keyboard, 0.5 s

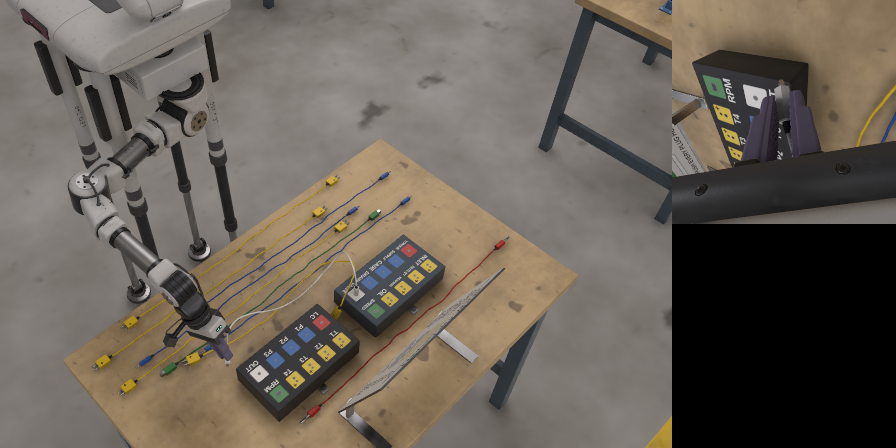R -250 1532 854, 39 89 -24, -74 46 49, 12. Base. Camera 1649, 1 77 64, 100 -1 0

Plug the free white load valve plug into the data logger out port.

> d33 r26 s10 i25 e20 l14 x11
